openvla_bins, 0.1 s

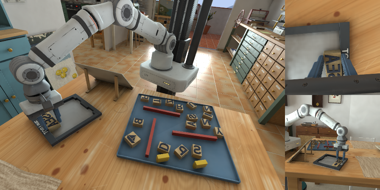R -352 108 524, -8 80 59, -61 43 -67, 41. Base. Camera 460, 8 -80 -59

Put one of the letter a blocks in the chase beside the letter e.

128 128 128 128 128 128 129 128 128 128
